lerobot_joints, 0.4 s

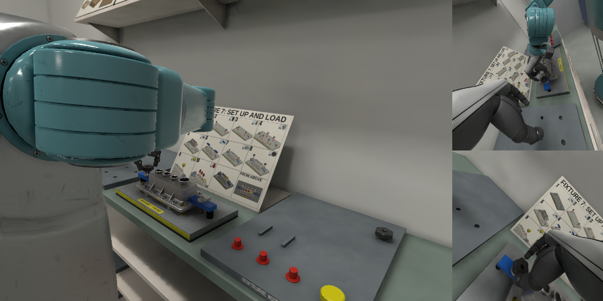R joints 92 -17 -92 73 48 -95 100, 480 149 93, 0 0 -100, 98 -19 0, 24, tips 15 19 125, 16 73 125, 6 45 63. L joints 76 69 -48 94 109 -84 -42, 476 348 205, 0 0 -100, -40 92 0, 34, tips 15 -13 124, 15 -81 125, 6 -44 74. Torso joints 292. Base. Camera -76 -456 355, 84 49 -25, 51 -86 4
{"right_j1.pos": 91.7, "right_j2.pos": -16.9, "right_j3.pos": -91.7, "right_j4.pos": 73.3, "right_j5.pos": 48.0, "right_j6.pos": -95.2, "right_j7.pos": 100.0, "right_grip.pos": 25, "right_thumb_x.pos": 15.3, "right_thumb_y.pos": 19.2, "right_thumb_z.pos": 124.8, "right_index_x.pos": 15.6, "right_index_y.pos": 72.5, "right_index_z.pos": 125.4, "right_middle_x.pos": 6.5, "right_middle_y.pos": 44.5, "right_middle_z.pos": 63.0, "left_j1.pos": 76.0, "left_j2.pos": 69.1, "left_j3.pos": -48.1, "left_j4.pos": 94.0, "left_j5.pos": 108.9, "left_j6.pos": -84.3, "left_j7.pos": -41.8, "left_grip.pos": 36, "left_thumb_x.pos": 15.3, "left_thumb_y.pos": -13.1, "left_thumb_z.pos": 124.2, "left_index_x.pos": 15.1, "left_index_y.pos": -81.4, "left_index_z.pos": 125.3, "left_middle_x.pos": 5.9, "left_middle_y.pos": -43.7, "left_middle_z.pos": 74.3, "t1.pos": 292.1, "forward.pos": 0.0, "left.pos": 0.0, "turn_left.pos": 0.0}

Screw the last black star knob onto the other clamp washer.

{"right_j1.pos": 93.4, "right_j2.pos": -7.2, "right_j3.pos": -89.2, "right_j4.pos": 85.6, "right_j5.pos": 48.9, "right_j6.pos": -97.1, "right_j7.pos": 98.3, "right_grip.pos": 30, "right_thumb_x.pos": 15.2, "right_thumb_y.pos": 16.4, "right_thumb_z.pos": 124.8, "right_index_x.pos": 15.6, "right_index_y.pos": 76.0, "right_index_z.pos": 125.4, "right_middle_x.pos": 6.5, "right_middle_y.pos": 43.5, "right_middle_z.pos": 73.0, "left_j1.pos": 76.0, "left_j2.pos": 69.1, "left_j3.pos": -48.1, "left_j4.pos": 94.0, "left_j5.pos": 108.9, "left_j6.pos": -84.3, "left_j7.pos": -41.7, "left_grip.pos": 32, "left_thumb_x.pos": 15.2, "left_thumb_y.pos": -16.2, "left_thumb_z.pos": 124.2, "left_index_x.pos": 15.1, "left_index_y.pos": -77.2, "left_index_z.pos": 125.3, "left_middle_x.pos": 6.9, "left_middle_y.pos": -43.7, "left_middle_z.pos": 74.3, "t1.pos": 292.1, "forward.pos": 0.0, "left.pos": 0.1, "turn_left.pos": 0.0}
